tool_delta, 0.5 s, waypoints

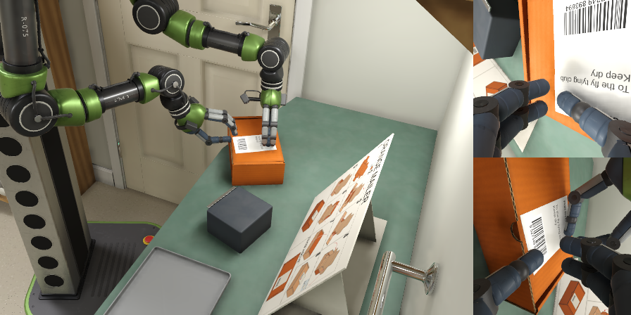R -3 797 1102, 88 47 6, 47 -88 3, 15, tips 0 -17 146, 12 16 146, -12 16 146. L 106 810 1092, -4 72 -70, 6 70 72, 7, tips 0 13 146, 12 -11 147, -12 -11 147. Base. Camera 908, 1 62 78, 100 -2 0

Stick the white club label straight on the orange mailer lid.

R414528444500500500499t500500500i500499500m500500500 L512486484500501499528t500527504i500500500m500500500 B500500500
